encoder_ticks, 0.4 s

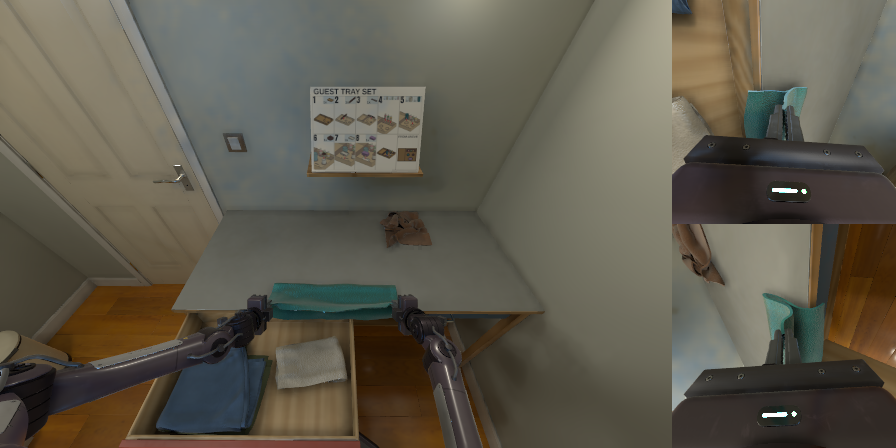R joints -10 -5 11 88 -17 -33 -91, 527 -211 860, 71 14 -69, -70 0 -71, 3. L joints 33 52 -87 89 11 -32 -9, 527 244 859, 71 -6 -70, 70 -1 71, 4. Torso joints 902. Base. Head 0 43. Camera 138 1 1618, 73 0 -68, 0 -100 0
1931,1988,2168,3051,1859,1677,1011,3,2429,2644,1062,3056,2175,1684,1945,4,902,0,0,2048,2049,2537

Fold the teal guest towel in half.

1918,1984,2173,3010,1865,1742,984,0,2401,2616,1041,3010,2243,1710,1924,0,901,0,0,2048,2048,2537
